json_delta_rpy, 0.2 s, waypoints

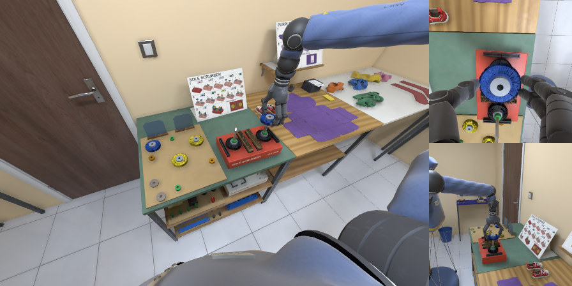R 680 -429 979, 0 0 -100, -99 -13 0, 80, tips 0 -53 176, 15 50 178, -15 49 178. Head -12 47. Camera 134 -24 1452, 67 -14 -73, -21 -98 0

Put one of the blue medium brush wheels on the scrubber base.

{"arm": {"position": {"x": 0.3, "y": 0.1, "z": -5.6}, "rotation": {"roll": 0.0, "pitch": -0.1, "yaw": 0.0}, "grip": 0.43, "thumb": {"thumb_x": 0.0, "thumb_y": 16.0, "thumb_z": -1.9}, "index": {"index_x": 0.0, "index_y": -13.6, "index_z": -1.1}, "middle": {"middle_x": 0.0, "middle_y": -12.6, "middle_z": -1.1}}}
